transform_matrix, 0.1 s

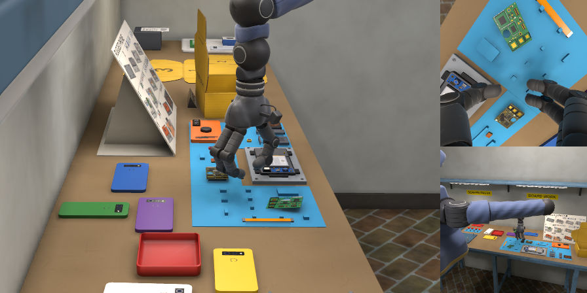R 774 -239 45, 0 0 -100, 58 81 0, 43, tips 0 -33 159, 15 32 160, -15 32 160. Base. Camera 514 1229 622, 20 -92 -33, -97 -22 3
matrix: -0.812 0.583 -0.001 0.774 0.583 0.812 0.002 -0.239 0.002 0.001 -1.000 0.045; gripper: 0.043; thumb: 0.000 -0.033 0.159; index: 0.015 0.032 0.160; middle: -0.015 0.032 0.160
base: 0.000 0.000 0.000

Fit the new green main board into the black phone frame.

matrix: -0.578 0.816 -0.001 0.742 0.816 0.578 0.003 -0.212 0.003 0.001 -1.000 0.044
